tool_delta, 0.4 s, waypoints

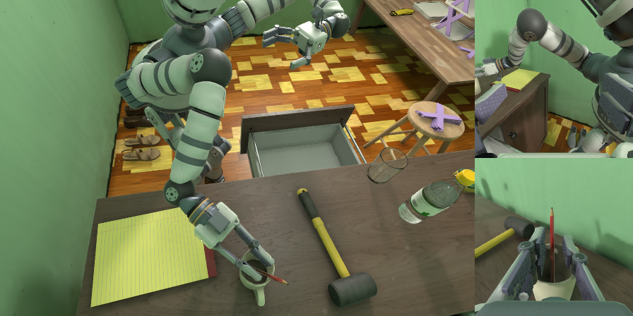R 54 539 100, 75 21 -62, -64 0 -77, 24. L 117 395 630, -85 7 -52, -53 -5 85, 120. Camera 650, 2 83 56, 100 -2 0

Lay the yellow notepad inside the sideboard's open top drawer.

R514500475500500500504
